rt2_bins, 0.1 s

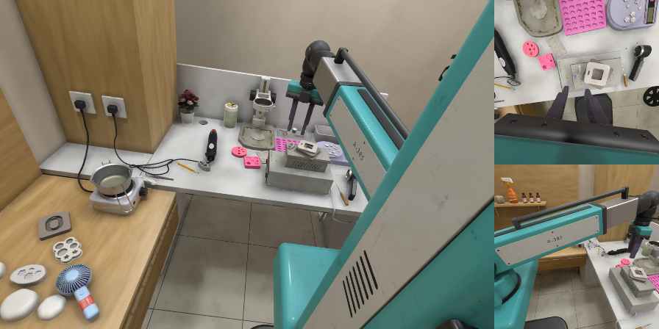R 661 135 257, 0 1 -100, -29 -96 0, 40. Camera -175 319 702, 79 -2 -61, 7 -99 12

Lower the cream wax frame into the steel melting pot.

0 134 122 127 128 128 128 175
